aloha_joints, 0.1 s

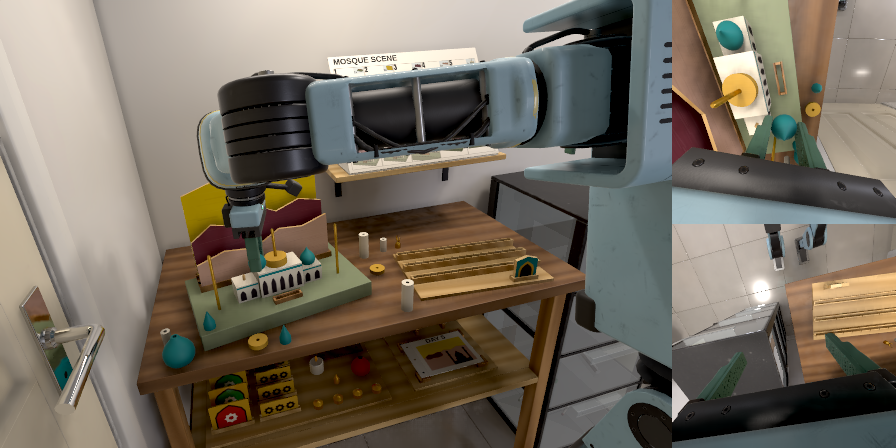R joints 100 38 -82 125 -86 97 -93, 340 -132 279, 0 0 -100, 0 100 0, 110. L joints 89 88 -94 88 -90 74 -101, 354 608 142, 0 0 -100, -98 21 0, 32. Torso joints 504. Base. Camera -337 633 513, 88 -23 -41, -28 -96 -5
[1.549, 1.527, -1.640, 1.544, -1.570, 1.293, -1.771, 0.29, 1.753, 0.668, -1.426, 2.186, -1.495, 1.689, -1.618, 1.00, 0.504, 0.000, 0.000, 0.000]

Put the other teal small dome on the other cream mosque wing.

[1.609, 1.415, -1.739, 1.335, -1.519, 1.262, -1.792, 0.00, 1.746, 0.669, -1.430, 2.182, -1.499, 1.685, -1.624, 1.00, 0.505, 0.000, 0.000, 0.000]
